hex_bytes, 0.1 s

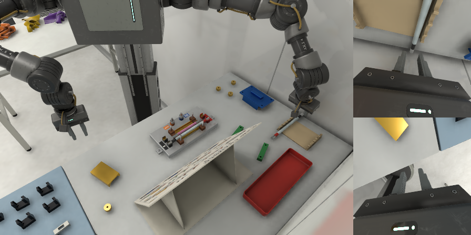R -390 674 546, 0 100 0, -89 0 -45, 32. L 551 744 722, 37 88 28, -60 0 80, 30. Base. Camera 797, -2 73 68, 100 2 0

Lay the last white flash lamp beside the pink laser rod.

800800800800800800B4580F7FE815800800800BA2800800800
